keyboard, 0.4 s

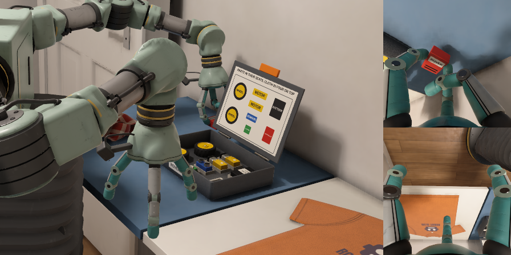R -35 513 940, 0 100 0, -9 0 100, 142, tips 0 -82 147, 71 41 147, -71 41 147. L 119 658 1766, 18 97 -19, -20 22 96, 34, tips 0 -28 103, 38 -22 147, -3 0 142. Base. Camera 1494, 2 37 93, 100 -6 0

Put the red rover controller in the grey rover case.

L> a17 r14 s9 e5 x15
